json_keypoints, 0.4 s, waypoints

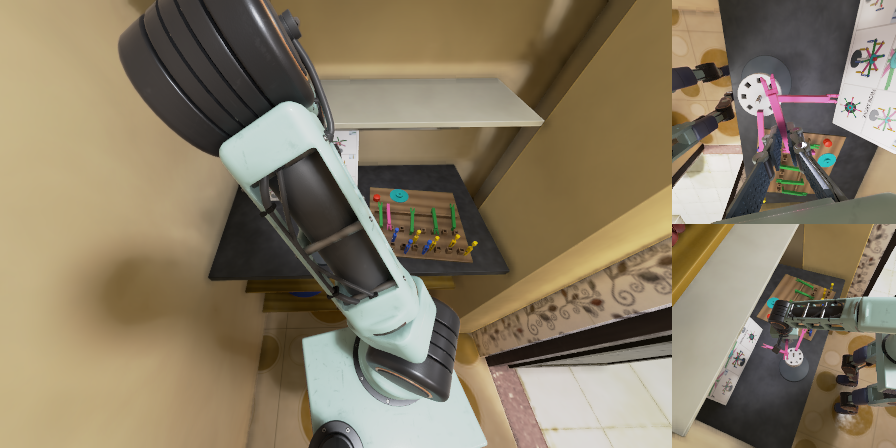R 486 19 240, 2 -19 -98, 100 9 0, 11. Camera -8 119 753, 59 -13 -80, -22 -98 0
{"arm": {"points": [483.6, 41.4, 357.8, 470.7, 17.6, 239.9, 501.4, 20.3, 240.0]}}

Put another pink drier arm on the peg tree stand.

{"arm": {"points": [475.3, 138.9, 367.0, 457.8, 116.9, 249.5, 484.3, 111.7, 249.6]}}
